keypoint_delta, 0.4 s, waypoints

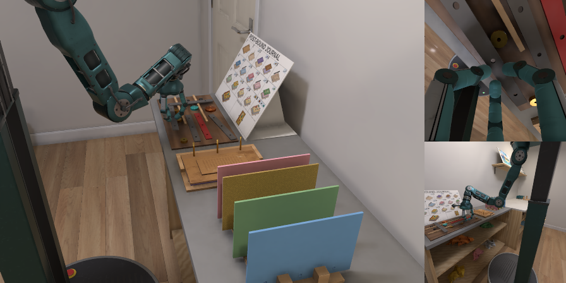R -148 578 1210, 1 100 0, 64 -1 -77, 18, tips 0 -15 150, 17 10 152, -15 9 151. Base. Camera 630, 0 49 87, 100 0 0

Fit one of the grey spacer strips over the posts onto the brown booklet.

R558469433522500488477500501t500501500i495497498m503498499 B500500500
